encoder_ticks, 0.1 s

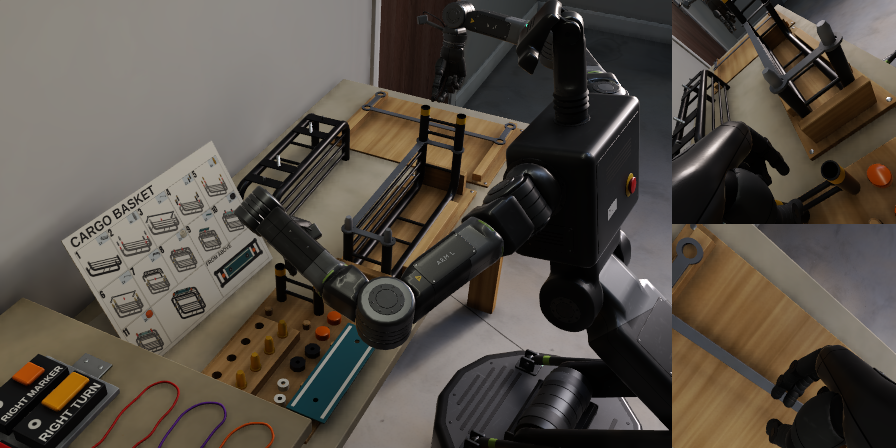R joints 100 57 -85 55 -79 93 -98, 576 -428 102, -9 77 -63, 7 -62 -78, 19, tips 15 30 124, 24 64 126, 6 64 125, -10 41 66, -21 39 59. L joints 58 73 -34 93 114 -89 -68, 449 385 114, 0 0 -100, -11 99 0, 16, tips 15 -26 124, 15 -69 125, 6 -44 74, -10 -41 66, -22 -39 59. Torso joints 151. Base. Camera -332 1403 1180, 45 -66 -60, -83 -56 0
3181,2693,1079,2676,1152,3108,936,19,15,30,124,24,64,126,6,64,125,-10,41,66,-21,39,59,2703,2883,1658,3103,3341,1034,1279,16,15,-26,124,15,-69,125,6,-44,74,-10,-41,66,-22,-39,59,151,0,0,2048

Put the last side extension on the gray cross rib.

3181,2693,1079,2676,1152,3108,936,19,15,30,124,24,64,126,6,64,125,-10,41,66,-22,40,59,2698,2884,1658,3102,3340,1038,1276,15,15,-27,124,15,-68,125,6,-44,74,-10,-41,65,-21,-39,59,151,0,0,2048
